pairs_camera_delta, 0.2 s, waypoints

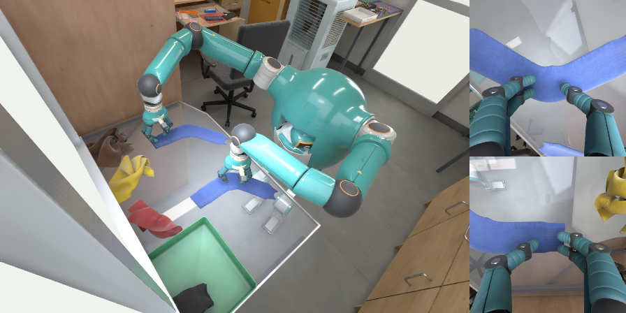R -304 -84 906, -12 61 78, -76 45 -47, 28, tips 0 -23 145, 12 23 146, -12 23 146. L -3 84 830, -12 61 78, -98 6 -20, 38, tips 0 28 146, 12 -27 147, -12 -27 146. Base. Camera 1574, 12 -61 -78

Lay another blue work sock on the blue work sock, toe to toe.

R: position x=-1 y=+1 z=+2 grip=-2 thumb thumb_x=+0 thumb_y=+1 thumb_z=+1 index index_x=+0 index_y=+0 index_z=+0 middle middle_x=+0 middle_y=-1 middle_z=+1 | L: position x=-2 y=-22 z=-1 rotation rx=-0.3 ry=+1.7 rz=+2.2 grip=-25 thumb thumb_x=+0 thumb_y=-12 thumb_z=-4 index index_x=+0 index_y=+8 index_z=-2 middle middle_x=+0 middle_y=+8 middle_z=-2 | base forward=+0 left=+0 turn_left=+0.0
